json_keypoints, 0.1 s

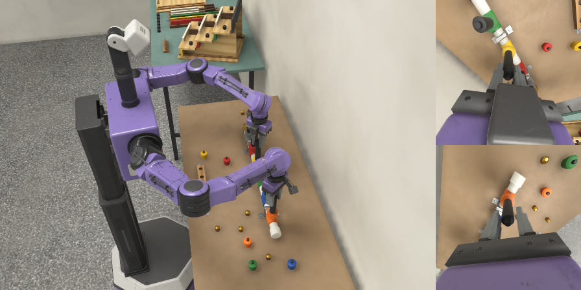R 490 -385 965, 0 0 -100, -84 -54 1, 34. L 528 -102 990, 1 0 -100, -64 77 0, 24. Base. Camera 93 -1251 2146, 16 71 -69, 97 -26 -4
{"right": {"points": [491.1, -384.6, 1085.1, 513.4, -370.3, 964.9, 467.5, -399.5, 965.2]}, "left": {"points": [527.0, -102.2, 1109.8, 513.8, -85.0, 989.8, 541.5, -118.6, 989.9]}, "base": [0.0, 0.0, 0.000]}

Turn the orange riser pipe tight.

{"right": {"points": [490.6, -383.2, 1085.8, 500.7, -358.6, 965.7, 479.8, -408.9, 966.0]}, "left": {"points": [528.4, -99.8, 1109.7, 527.8, -89.0, 989.7, 529.2, -109.0, 989.6]}}
